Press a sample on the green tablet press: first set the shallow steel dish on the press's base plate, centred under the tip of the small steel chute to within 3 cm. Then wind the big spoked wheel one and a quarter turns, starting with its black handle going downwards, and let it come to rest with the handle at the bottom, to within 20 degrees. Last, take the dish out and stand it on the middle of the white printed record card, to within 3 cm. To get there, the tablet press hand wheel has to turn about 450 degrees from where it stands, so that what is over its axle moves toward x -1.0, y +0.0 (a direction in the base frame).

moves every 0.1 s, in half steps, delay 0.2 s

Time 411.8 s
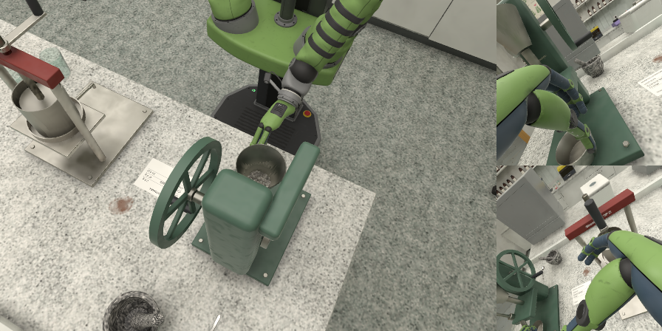C562 R424631436565549442426521436118t515472641i523610644m506610644e454599569 L524717371480591462545542579040t515487646i523432644m506432644e592598438

L565516484511504496500
L536508491
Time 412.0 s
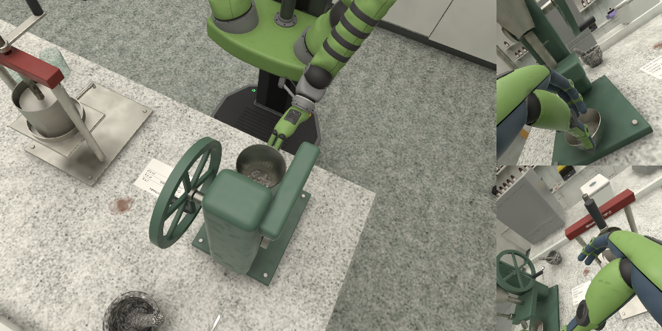C562 R424631436565549442426521436118t515472641i523610644m506610644e454599569 L532720369482593468547537580040t515487646i523432644m506432644e598598438

hold
hold
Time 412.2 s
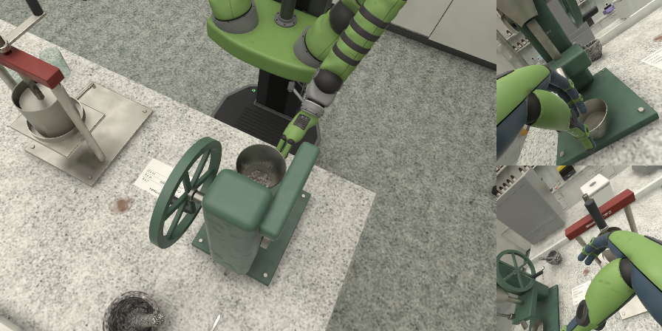C562 R424631436565549442426521436118t515472641i523610644m506610644e454599569 L536721368482594470548535580040t515487646i523432644m506432644e600598438

hold
hold
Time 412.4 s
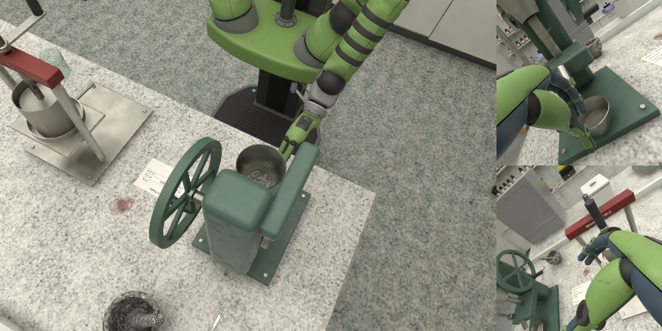C562 R424631436565549442426521436118t515472641i523610644m506610644e454599569 L537721368482594471548534581040t515487646i523432644m506432644e600598438

hold
hold
L499498503
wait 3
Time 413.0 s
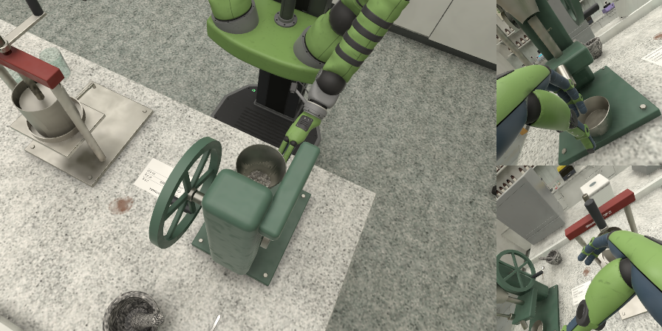C562 R424631436565549442426521436118t515472641i523610644m506610644e454599569 L536721368482594470548534581040t515487646i523432644m506432644e600598438

hold
L495512491498500501500t500495500i500506500m500505500
L489528481495500503500
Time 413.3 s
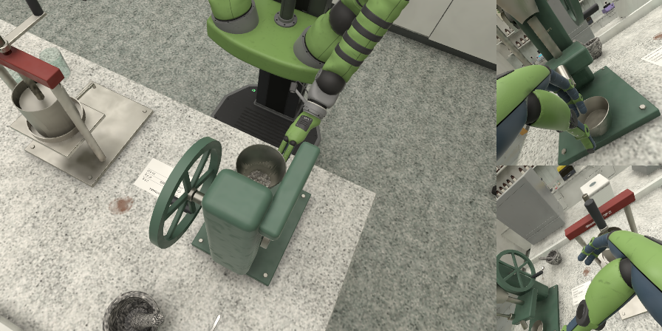C562 R424631436565549442426521436118t515472641i523610644m506610644e454599569 L536721368482594470548534581040t515487646i523432644m506432644e600598438

L482550471491500505500t500495500i500506500m500505500
L480566468491500505500t500495500i500506500m500505500
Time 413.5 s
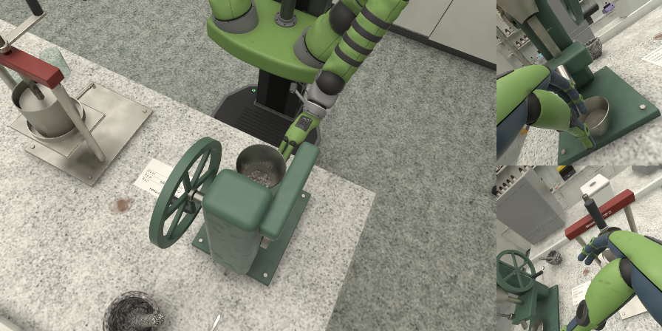C562 R424631436565549442426521436118t515472641i523610644m506610644e454599569 L536722367482594470548535580032t515483647i523436644m506435644e598599436

L483566475491500505500t500495500i500506500m500505500
L485558481t500495500i500506500m500505500
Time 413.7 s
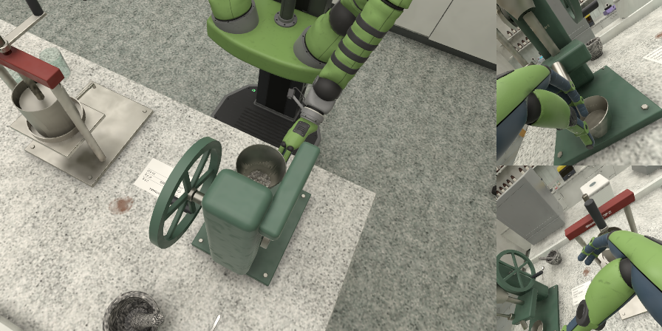C562 R424631436565549442426521436118t515472641i523610644m506610644e454599569 L535727364481592467547538580026t515480647i523439644m506440644e595602430

L491536489t500495500i500506500m500505500
L498516497t500495500i500506500m500505500
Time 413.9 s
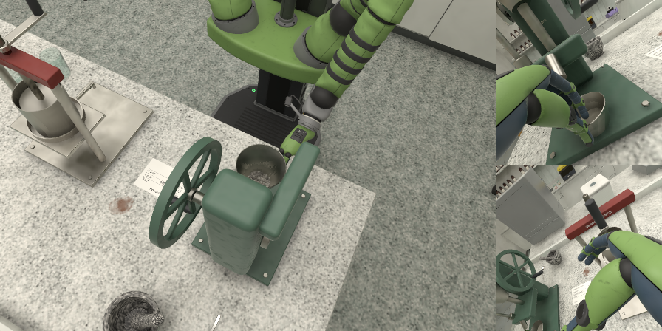C562 R424631436565549442426521436118t515472641i523610644m506610644e454599569 L533733362480592465547540579019t515477647i523443644m506442644e590606424

Lt500501500i500506500m500505500
Li500506500m500505500
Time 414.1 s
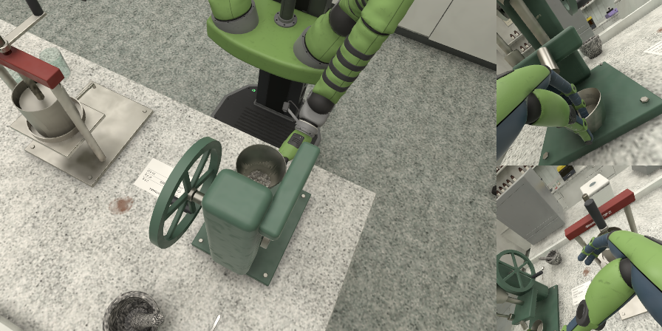C562 R424631436565549442426521436118t515472641i523610644m506610644e454599569 L532735361480591465547540578013t515474647i523447644m506446644e589608422

Li500501499m500505500
Lm500505500
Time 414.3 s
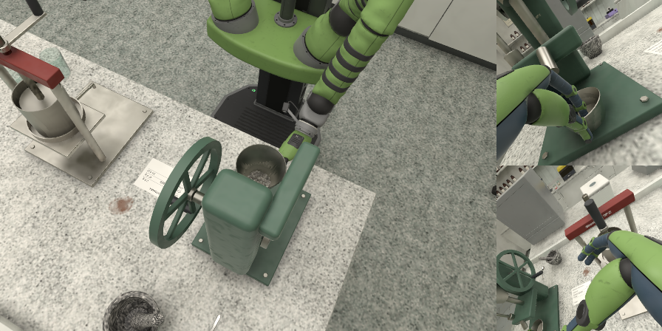C562 R424631436565549442426521436118t515472641i523610644m506610644e454599569 L532735361480591465547541578011t515476647i523450645m506449644e589608422

Lt500499500i500502499m500500499
Lt500488500i499508498m500502498
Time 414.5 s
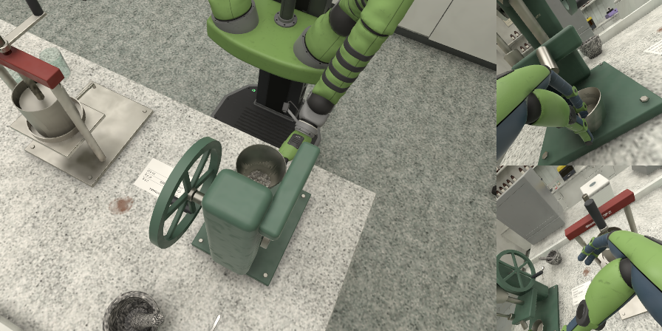C562 R424631436565549442426521436118t515472641i523610644m506610644e454599569 L532735361480591465547540578011t515477647i523450644m506451644e589608422

Lt501477499i497514494m500506496
L501500502t501475498i496515493m499508496
